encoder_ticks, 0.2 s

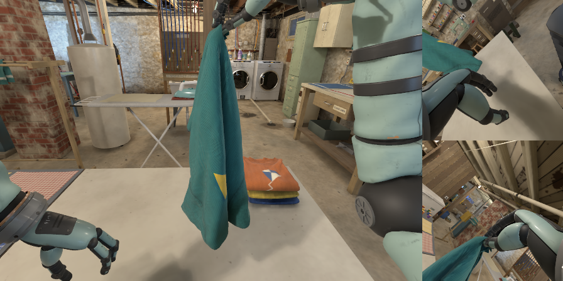R joints 105 29 3 80 94 -99 29, 594 -40 511, 40 58 -71, 41 58 71, 0, tips 14 36 105, 18 48 105, 5 44 107. L joints 96 92 -65 125 137 -65 -4, 439 179 159, 0 1 -100, -26 97 1, 40, tips 13 -13 104, 18 -66 105, 4 -66 105. Torso joints 139. Base. Head -3 9. Camera 237 -4 479, 90 -5 -42, -5 -100 1
3244,2379,2079,2954,3116,926,2382,0,14,36,105,18,48,105,5,44,107,3136,3092,1303,3473,3607,1305,1998,40,13,-13,104,18,-66,105,4,-66,105,139,0,0,2048,2014,2155

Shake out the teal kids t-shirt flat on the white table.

3244,2379,2079,2954,3116,926,2382,0,15,57,96,17,38,101,4,36,102,3136,3092,1303,3474,3607,1305,1998,40,13,-13,104,18,-66,105,4,-66,105,139,0,0,2048,2014,2148
